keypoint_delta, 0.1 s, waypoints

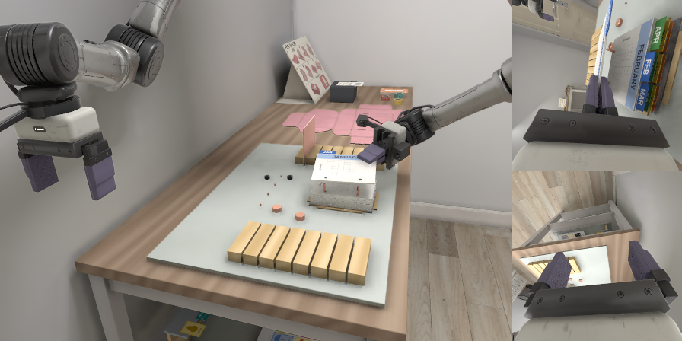R -269 219 492, 0 100 0, -94 0 34, 94. L 236 349 829, -81 23 -54, 10 96 26, 3. Base. Camera 1224, -2 40 92, 100 6 0

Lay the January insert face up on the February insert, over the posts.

R500500500 L500508500500496499500504501 B501500500
